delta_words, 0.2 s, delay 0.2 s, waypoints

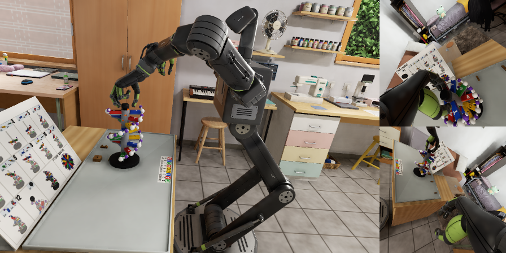R -109 239 1385, 0 100 0, -67 1 -74, 32, tips 15 23 124, 24 70 126, 6 70 125, -10 40 66, -21 39 60. L -213 287 881, 0 100 0, 97 0 26, 39, tips 15 -20 124, 23 -73 125, 6 -74 125, -10 -40 66, -22 -39 60. Base. Camera 547, 4 37 93, 99 -11 0

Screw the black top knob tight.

R away 1 tipaway 0 open 1t500500500i500501500r500500500l500500500 L left 2 away 1 ccw 51 open 1t500501500i500500500m500500500r500500500l500500500 B500500500
